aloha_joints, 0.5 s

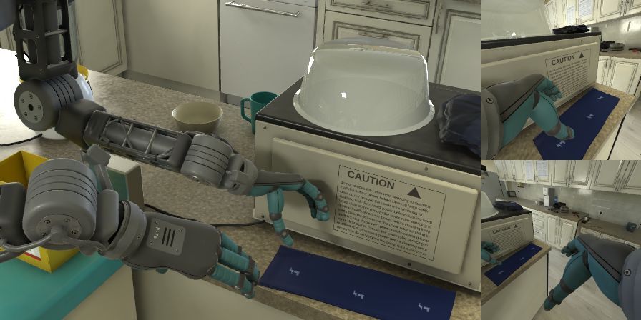R joints 24 25 -31 101 46 -58 24, 559 -50 1182, -6 49 -87, 95 30 11, 96, tips 15 -12 123, 21 106 124, 4 106 125, -13 107 122. L joints -5 -8 1 95 -51 -49 91, 547 295 1024, 53 -2 -85, -36 -91 -21, 71, tips 15 -4 125, 21 -90 125, 4 -90 125, -12 -91 122. Torso joints 723. Camera 903 -564 1699, -43 75 -50, 87 50 0
[-0.085, -0.136, 0.014, 1.653, -0.888, -0.853, 1.587, 0.74, 0.015, -0.004, 0.125, 0.021, -0.090, 0.125, 0.004, -0.090, 0.125, -0.012, -0.091, 0.122, 0.413, 0.435, -0.548, 1.770, 0.796, -1.014, 0.423, 1.00, 0.015, -0.012, 0.123, 0.021, 0.106, 0.124, 0.004, 0.106, 0.125, -0.013, 0.107, 0.122, 0.723]

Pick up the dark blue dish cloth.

[0.231, -0.018, -0.161, 1.124, -0.971, -1.044, 2.162, 0.74, 0.015, -0.004, 0.125, 0.021, -0.090, 0.126, 0.004, -0.090, 0.125, -0.013, -0.091, 0.122, 0.413, 0.435, -0.548, 1.770, 0.797, -1.014, 0.422, 1.00, 0.015, -0.012, 0.123, 0.021, 0.106, 0.124, 0.004, 0.106, 0.125, -0.013, 0.107, 0.122, 0.723]
